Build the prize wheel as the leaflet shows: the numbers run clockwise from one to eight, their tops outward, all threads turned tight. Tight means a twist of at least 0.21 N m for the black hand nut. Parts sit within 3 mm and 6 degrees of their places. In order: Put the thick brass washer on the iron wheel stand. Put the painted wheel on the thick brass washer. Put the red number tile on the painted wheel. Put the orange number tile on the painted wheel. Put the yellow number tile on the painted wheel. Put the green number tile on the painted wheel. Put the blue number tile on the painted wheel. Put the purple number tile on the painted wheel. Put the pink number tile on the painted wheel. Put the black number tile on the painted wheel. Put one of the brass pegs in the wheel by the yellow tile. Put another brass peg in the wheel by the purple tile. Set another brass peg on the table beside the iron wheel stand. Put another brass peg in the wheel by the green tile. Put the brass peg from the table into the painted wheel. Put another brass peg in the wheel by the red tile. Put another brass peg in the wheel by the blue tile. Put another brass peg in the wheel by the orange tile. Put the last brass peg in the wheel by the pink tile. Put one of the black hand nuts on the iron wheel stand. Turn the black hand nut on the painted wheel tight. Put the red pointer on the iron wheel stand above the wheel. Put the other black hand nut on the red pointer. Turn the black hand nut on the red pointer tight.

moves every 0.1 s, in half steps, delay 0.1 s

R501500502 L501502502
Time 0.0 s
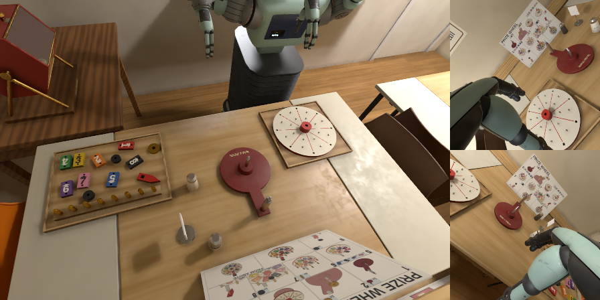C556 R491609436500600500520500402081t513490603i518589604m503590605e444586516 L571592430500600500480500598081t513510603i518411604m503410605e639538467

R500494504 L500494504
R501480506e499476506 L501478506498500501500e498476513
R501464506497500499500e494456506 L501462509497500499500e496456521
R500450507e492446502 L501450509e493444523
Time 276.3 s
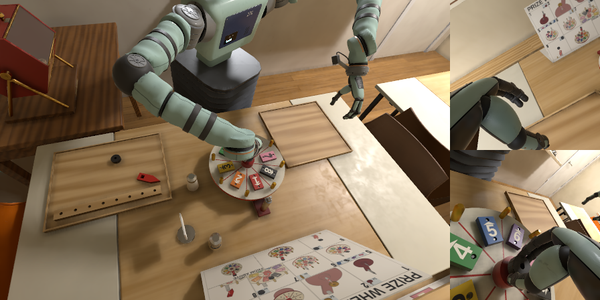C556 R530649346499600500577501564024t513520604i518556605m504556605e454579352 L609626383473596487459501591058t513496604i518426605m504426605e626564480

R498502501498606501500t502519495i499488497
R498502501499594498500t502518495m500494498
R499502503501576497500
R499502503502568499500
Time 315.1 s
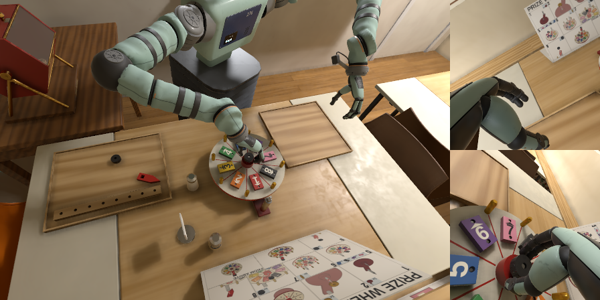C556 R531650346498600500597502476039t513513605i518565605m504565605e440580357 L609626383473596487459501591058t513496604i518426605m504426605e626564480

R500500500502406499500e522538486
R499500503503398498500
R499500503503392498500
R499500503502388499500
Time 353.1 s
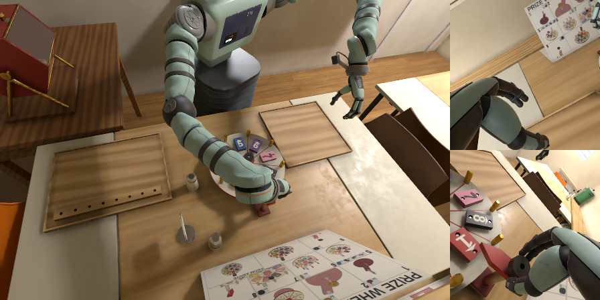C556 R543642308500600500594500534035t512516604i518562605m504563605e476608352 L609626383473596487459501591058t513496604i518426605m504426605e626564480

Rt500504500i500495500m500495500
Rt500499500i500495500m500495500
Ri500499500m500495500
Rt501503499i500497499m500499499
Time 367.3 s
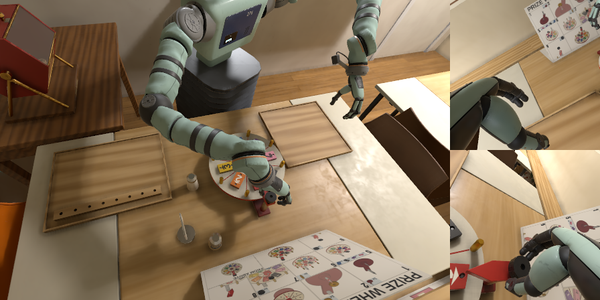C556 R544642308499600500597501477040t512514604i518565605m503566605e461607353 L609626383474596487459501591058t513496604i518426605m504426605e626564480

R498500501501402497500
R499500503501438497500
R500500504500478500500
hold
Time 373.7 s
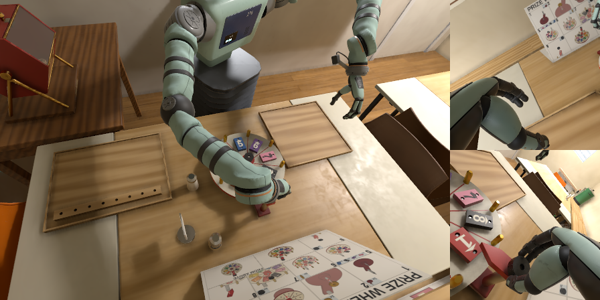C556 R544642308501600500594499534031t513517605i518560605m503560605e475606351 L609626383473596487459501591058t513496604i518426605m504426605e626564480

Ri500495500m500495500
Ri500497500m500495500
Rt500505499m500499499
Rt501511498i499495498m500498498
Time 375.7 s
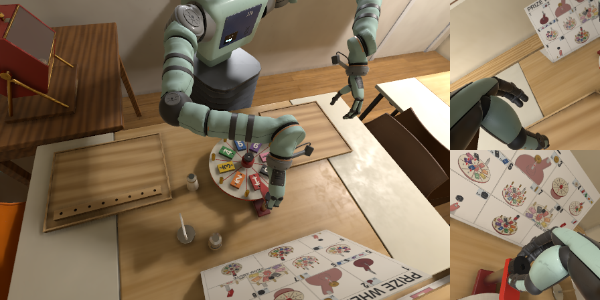C556 R544643307501600501474501403024t512520604i518555605m503556605e475602351 L609627383473596487459501591058t513496604i518426605m504426605e626564480

R500500504499524503500
hold
hold
R500500504498498501500t502511498i500492498m500495498
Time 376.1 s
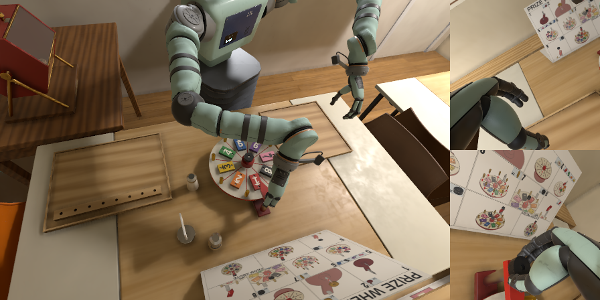C556 R544643307500600500455500411024t512520604i518555605m503556605e483602351 L609626383474596487459501591058t513496604i518426605m504426605e626564480

R502500503500494500500t501504499i500497499m500498499
R502500503500486500500t500499500i500501500m500501500
R500500504500476500500t500499500i500501500m500501500
R500500504500456500500t500498500i500501500m500502500
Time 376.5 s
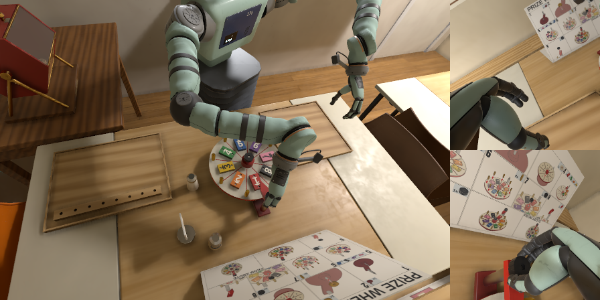C556 R544643307500600500462500407026t512519604i518557606m503557605e482602351 L609626383473596487459501591058t513496604i518426605m504426605e626564480

R499500503500434500500t500497500i500502500m500502500
R499502503502416499500t500494500i500507500m500507500
R499502503502402499500i500508499m501507499
R498500504501396497500t500497500
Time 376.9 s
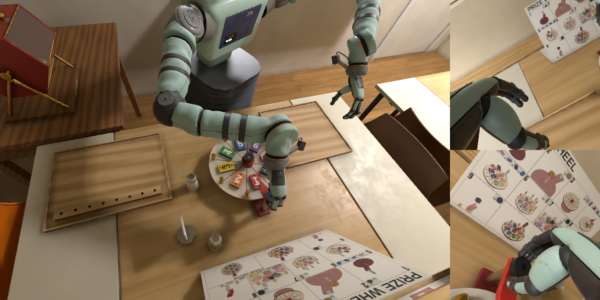C556 R544643308499600501515501401035t513515604i518562606m503562606e471603351 L609626383473596487459501591058t513496604i518426605m504426605e626564480

R498500504501394497500t500500501i500502500m501502500
R497500502500394500500t500501500
R496500500502396499500
R496500500501396497500
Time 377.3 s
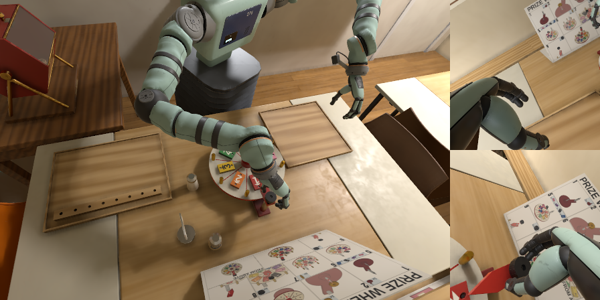C556 R544643308498600500581501442040t513513604i518566605m504566605e459603352 L609626383473596487459501591058t513496604i518426605m504426605e626564480

R498500501501396497500
R498502501502396499500
R499502503502402499500
R500500504502438499500
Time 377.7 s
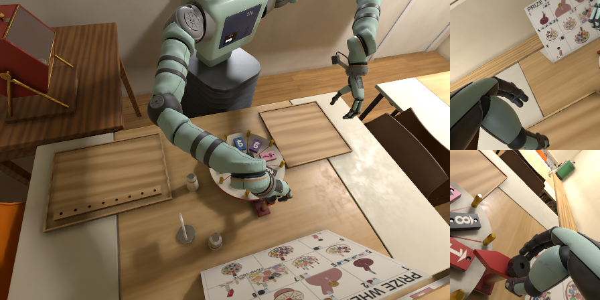C556 R543643308500600500599500516039t513514604i518565605m504566605e467606352 L609626383474596487459501591058t513496604i518426605m504426605e626564480

R500498504500478500500
hold
hold
Rt500502500i500497500m500497500
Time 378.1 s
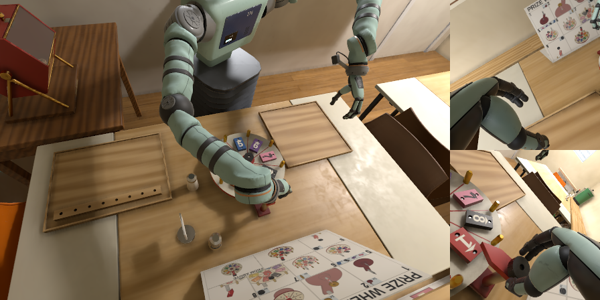C556 R544642308501600500594499534039t513514604i518565605m504566605e474605351 L609626383474596487459501591058t513496604i518426605m504426605e626564480

Rt500504500i500495500m500495500
Ri500495500m500495500
Rt500504500i500495500m500495500
Rt500503500i500495500m500495500
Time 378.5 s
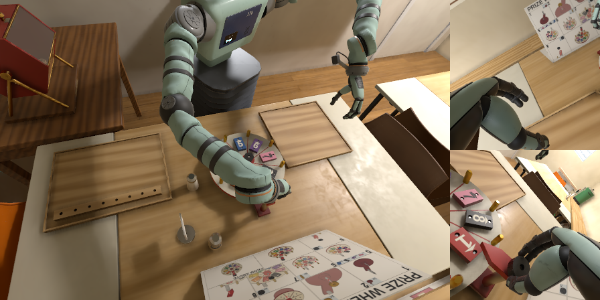C556 R544642308500600500594500533032t513517604i518561605m504561605e475605351 L609626383473596487459501591058t513496604i518426605m504426605e626564480

Rt500499500i500495500m500495500
Ri500494500m500495500
Ri500499500m500495500
Rt500504500i500497499m500499499
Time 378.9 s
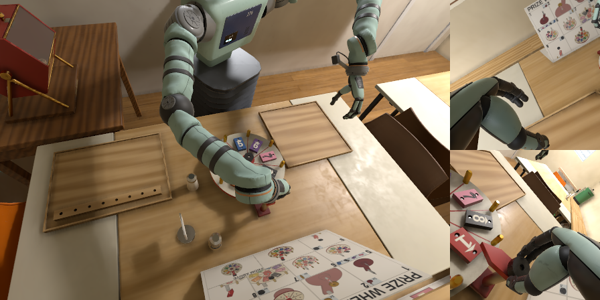C556 R544642308500600500594500533027t513516604i518556606m504556606e475605351 L609626383473596487459501591058t513496604i518426605m504426605e626564480

Rt501510499i499494498m500498499
R497502502500502500500t501513498i499492498m500497498
R497502502500522500500
R498502501500546500500t501511498i500491498m500494498
R497502499498578501500t501513497i500490497
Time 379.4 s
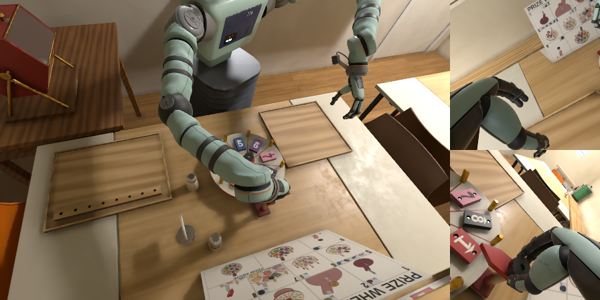C556 R544643308500600500596500527024t512519604i518555605m504556605e472606351 L609626383473596487459501591058t513496604i518426605m504426605e626564480

R497502499498602501500t502514497i499489497m500493498
R498502501499612498500t501516496i499488496
R498502501501614497500m500492497
R498502501499616498500
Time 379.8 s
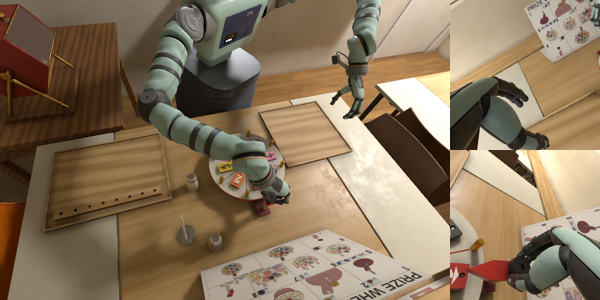C556 R544643308499600500591501459024t512520604i518555606m503556605e459603352 L609626383473596487459501591058t513496604i518426605m504426605e626564480

R498502501499616498500t502515496
R498502501499616498500
R498502501498616501500
R498502501499616503500
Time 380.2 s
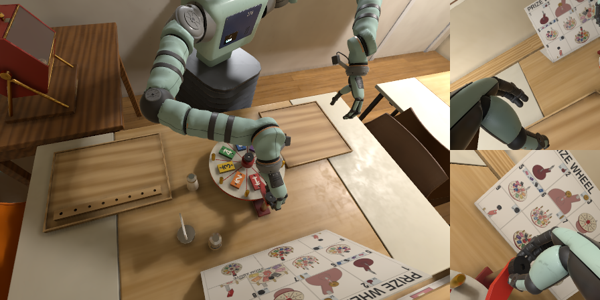C556 R544643307501600501527501404023t512520604i518555605m503556605e465601351 L609627383473596487459501591058t513496604i518426605m504426605e626564480

R501502502498608501500
R501500502497566502500
hold
hold
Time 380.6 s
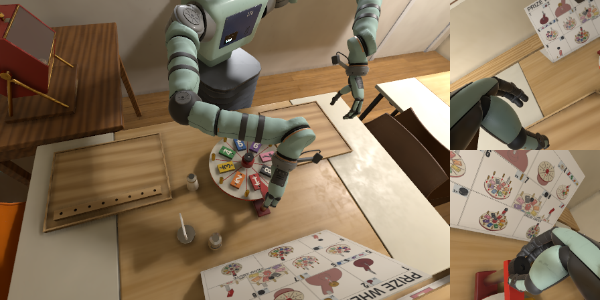C556 R544643307500600500458500409023t512519604i518555605m503556605e482601351 L609627383473596487459501591058t513496604i518426605m504426605e626564480

R499500503500502500500
hold
hold
R500500504500498500500t502512498i499491498m500495499
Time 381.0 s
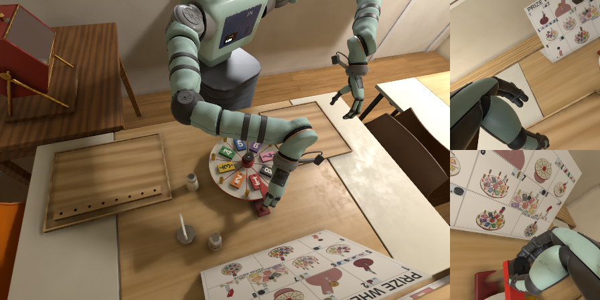C556 R544643307500600500456500410023t512519604i518555605m503556605e483601351 L609626383473596487459501591058t513496604i518426605m504426605e626564480

R502500503500496500500t501504499i500497499m500498499
R502500503500488500500t500499500i500501500m500501500
R500500504500476500500t500498500
R500500504500456500500t500498500i500501500m500501500
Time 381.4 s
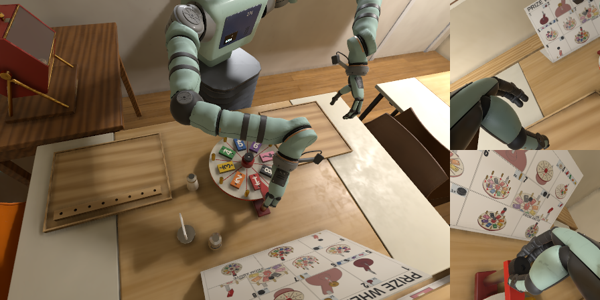C556 R544643307500600500460500408025t512519604i518556605m503557606e482601351 L609626383473596487459501591058t513496604i518426605m504426605e626564480

R499502503500434500500t500497500i500502500m500502500
R499502503500416500500t500494500i500507500m500507500
R498500504502402499500i500509499m501508499
R498500504502396499500t501497500i499506499
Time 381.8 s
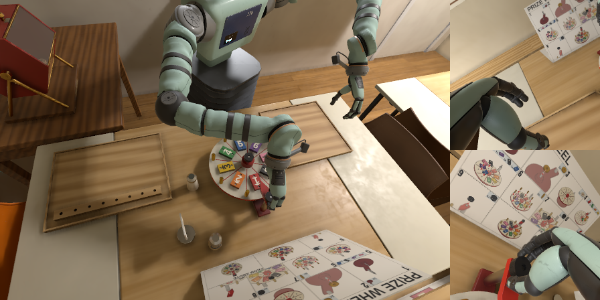C556 R544643307499600500505500400032t512516604i518560606m503561606e471602351 L609626383473596487459501591058t513496604i518426605m504426605e626564480

R497500502501394497500t501500500i499502500m500502500
R497500502501394497500
R497500502501396497500m500499500
R497500499502396499500
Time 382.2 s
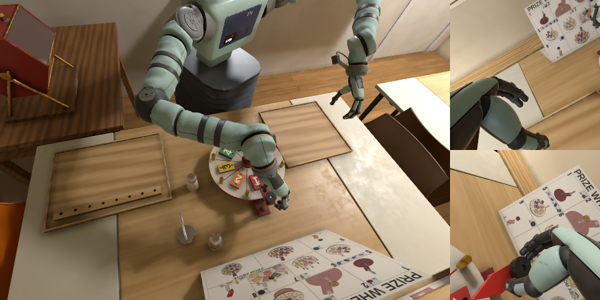C556 R544643308499600500575501434040t513513604i517565605m503566605e459602352 L609626383473596487459501591058t513496604i518426605m504426605e626564480

R497500499502396499500
R498500501502394499500
R499500503501402497500
R500500504499438498500
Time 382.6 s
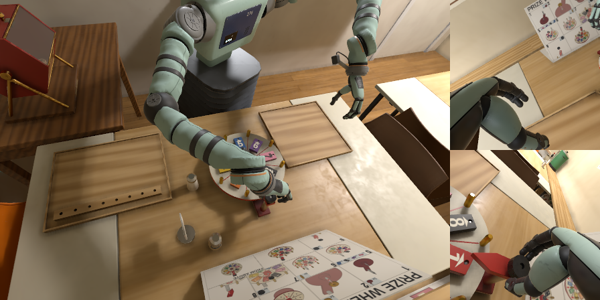C556 R543643308499600500600501507039t513513604i517565605m504565605e467605352 L609626383474596487459501591058t513496604i518426605m504426605e626564480

hold
hold
hold
R498500501500500500500t500502500i500497500m500498500
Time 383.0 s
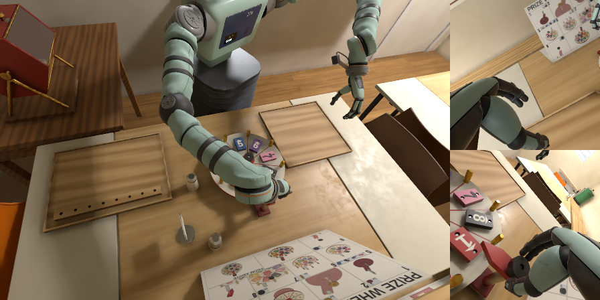C556 R544643308501600500594500534039t513513604i517565605m504565605e474605351 L609626383474596487459501591058t513496604i518426605m504426605e626564480

Rt500505500i500495500m500495500
Ri500495500
Rt500504500i500495500m500495500
Rt500504500i500495500m500495500
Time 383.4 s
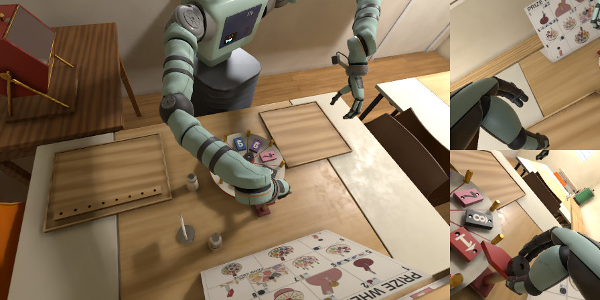C556 R544643308501600500594499534032t513517604i517561605m504561605e474605351 L609626383473596487459501591058t513496604i518426605m504426605e626564480

Ri500494500m500495500
Rt500499500i500499500m500495500
R499502503m500498500
Rt500507499i500495499
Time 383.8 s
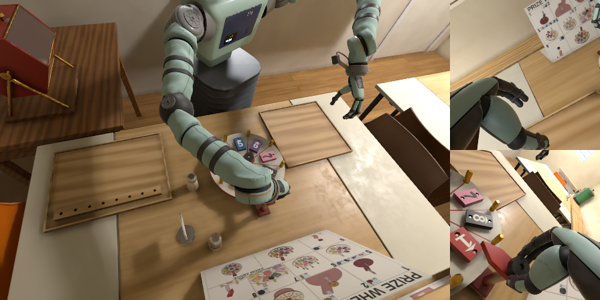C556 R544642308501600500594500534027t513517605i517558606m504556605e474605351 L609626383473596487459501591058t513496604i518426605m504426605e626564480

Rt501514498i500491498m500498499
R498500501500504500500
R498502501500522500500t501513497i500491497m500496498
R498502501500546500500
R498502501501578502500t501513497i499490498m500495499
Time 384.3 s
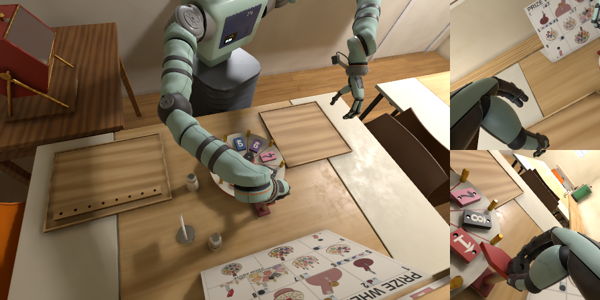C556 R544643308500600500596500527024t513520605i518556606m504556605e472605351 L609626383473596487459501591058t513496604i518426605m504426605e626564480

R498502501500602500500t501515496i499489497
R499502503499612498500t501516496i499488497m500494499
R499502503499614498500i499487496m500494498
R501502502499616498500t502516496
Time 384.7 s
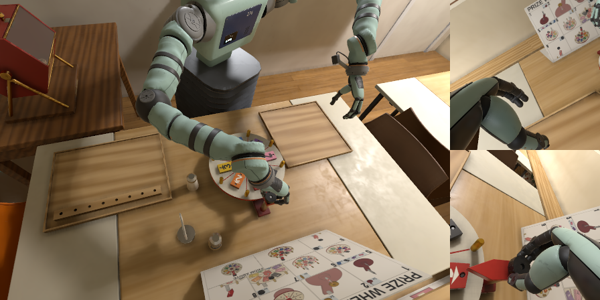C556 R544643308499600500591501459024t512520604i518556606m503557605e459602352 L609626383473596487459501591058t513496604i518426605m504426605e626564480

R501502502499616498500
R500502500500616500500
R500502500498616501500
R498502501498616501500
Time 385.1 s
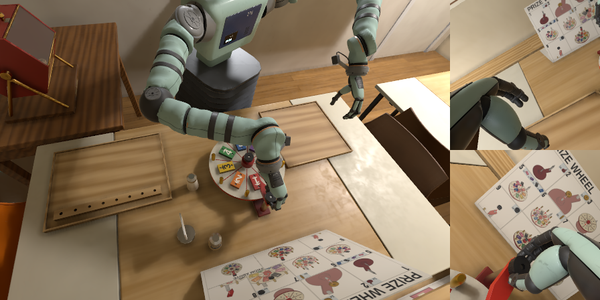C556 R544643307500600501527501404024t512520604i518556606m503557605e465600351 L609626383473596487459501591058t513496604i518426605m504426605e626564480

R500502500498608501500
R501500502498568504500
hold
hold
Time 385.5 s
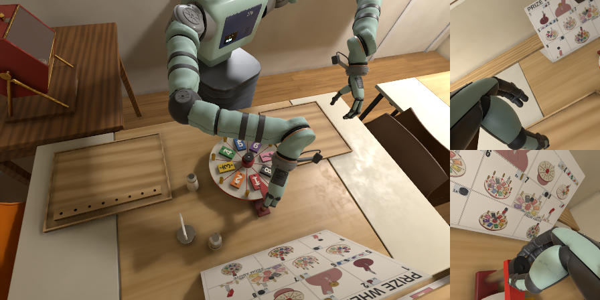C556 R544643307500600500457500410024t512520604i518556605m503556605e482600351 L609627383473596487459501591058t513496604i518426605m504426605e626564480

R499500503500500500500
Rt503512497i499491497m501495498
Rt501504499i500497499m500498499
R501500502500496500500t500499500i500501500m500501500
R502500503500488500500t500499500i500501500m500501500
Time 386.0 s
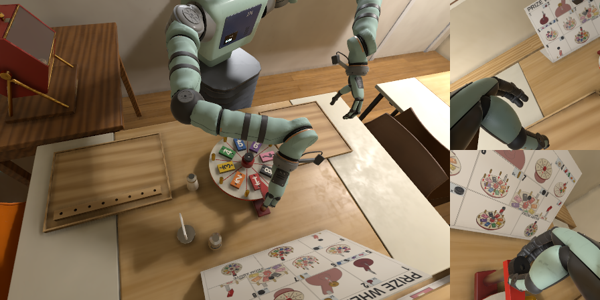C556 R544643307500600500456500410024t512520604i518556605m503557605e483600351 L609626383473596487459501591058t513496604i518426605m504426605e626564480

R499500503500476500500t500498500i500502500m500502500
R499502503500456500500t500497500i500502500m500502500
R499502503500434500500t500494500i500506500m500506500
R498502504502416499500i500507500m500506500
